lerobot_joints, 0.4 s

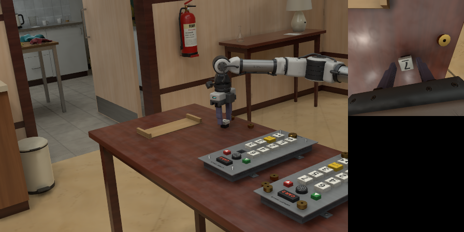R joints 79 93 -85 61 -90 96 -137, 667 -494 33, -1 1 -100, -88 -48 0, 48. Torso joints 569. Base. Camera 1336 1007 585, -28 -91 -30, -95 32 -8
{"j1.pos": 79.4, "j2.pos": 92.9, "j3.pos": -85.0, "j4.pos": 60.6, "j5.pos": -89.8, "j6.pos": 96.3, "j7.pos": -137.4, "grip.pos": 44, "t1.pos": 569.2, "forward.pos": 0.0, "left.pos": 0.0, "turn_left.pos": 0.0}

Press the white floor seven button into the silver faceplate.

{"j1.pos": 79.8, "j2.pos": 92.8, "j3.pos": -84.9, "j4.pos": 61.3, "j5.pos": -89.9, "j6.pos": 95.9, "j7.pos": -137.1, "grip.pos": 22, "t1.pos": 569.2, "forward.pos": 0.0, "left.pos": 0.0, "turn_left.pos": 0.0}
